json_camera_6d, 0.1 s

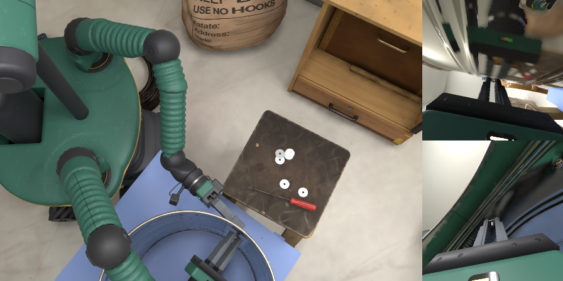R 61 264 1185, 61 -76 23, 63 64 43, 15. L 75 231 1194, 70 68 -20, 2 26 96, 13. Base. Camera 2012, 0 -29 -96
{"right": {"position": [0.061, 0.264, 1.185], "rotation": [0.477, 0.114, -0.872, 0.633, 0.643, 0.430], "gripper": 0.015}, "left": {"position": [0.075, 0.231, 1.194], "rotation": [-0.714, 0.679, -0.171, 0.021, 0.264, 0.964], "gripper": 0.013}, "base": [0.000, 0.000, 0.000]}

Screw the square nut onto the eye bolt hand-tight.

{"right": {"position": [0.061, 0.265, 1.185], "rotation": [0.725, 0.409, -0.553, 0.322, 0.509, 0.799], "gripper": 0.000}, "left": {"position": [0.075, 0.231, 1.195], "rotation": [-0.714, 0.679, -0.171, 0.019, 0.263, 0.964], "gripper": 0.001}, "base": [0.000, 0.000, 0.000]}
